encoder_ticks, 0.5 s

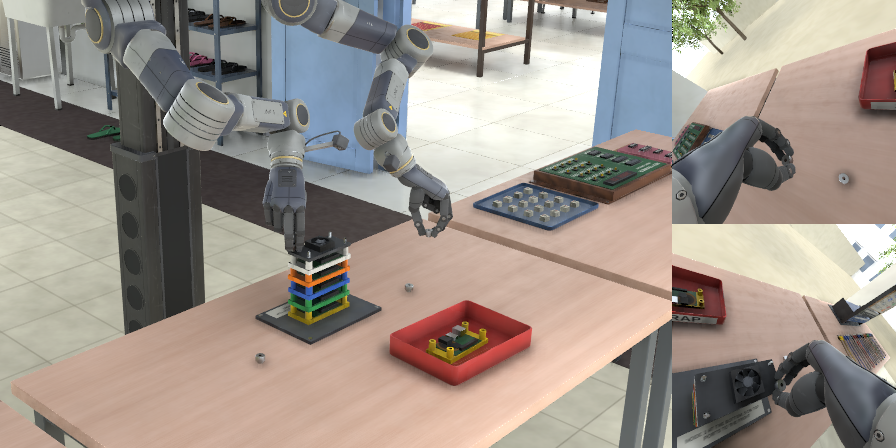R joints 6 67 -113 101 43 -105 149, 367 -50 963, 0 0 -100, 70 -71 0, 12, tips 14 32 124, 23 59 125, 5 60 125, -10 43 56, -22 42 51. L joints 59 62 -123 102 17 -80 113, 435 268 917, 0 0 -100, -72 -69 0, 9, tips 15 -35 124, 24 -59 125, 7 -60 125, -10 -43 56, -22 -42 51. Torso joints 733. Base. Camera 1613 -1261 1686, -64 68 -37, 72 69 1
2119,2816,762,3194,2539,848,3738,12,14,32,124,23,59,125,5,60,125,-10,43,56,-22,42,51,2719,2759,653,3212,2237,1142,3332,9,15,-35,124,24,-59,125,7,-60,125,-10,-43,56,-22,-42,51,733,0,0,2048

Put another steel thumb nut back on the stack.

2253,2993,524,3369,2280,1265,3406,21,14,29,124,23,63,125,6,65,125,-10,42,57,-22,40,53,2719,2759,654,3212,2237,1142,3332,0,16,-48,120,23,-54,123,5,-54,123,-10,-43,56,-22,-42,51,733,0,0,2048
